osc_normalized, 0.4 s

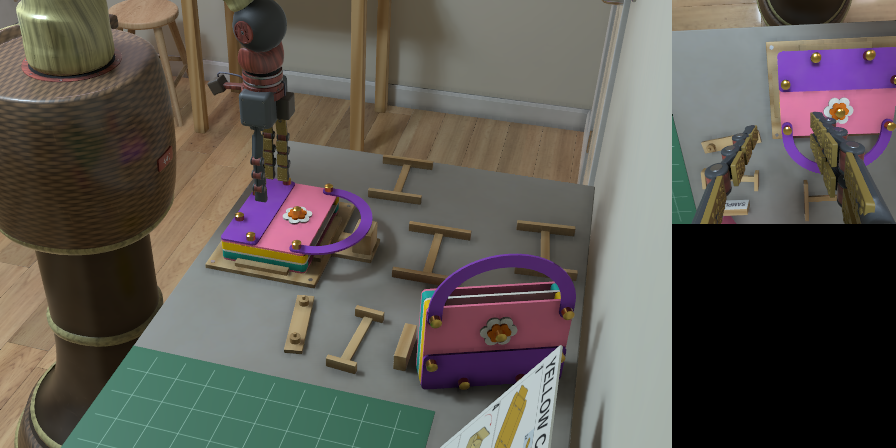R 468 -138 194, 1 0 -100, 1 100 0, 61. Base. Camera 926 -1307 973, -23 79 -57, 96 28 0

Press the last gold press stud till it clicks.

[-0.108, 0.036, 0.144, 0.000, 0.000, 0.000, -0.06, 0.000, 0.000, 0.000]
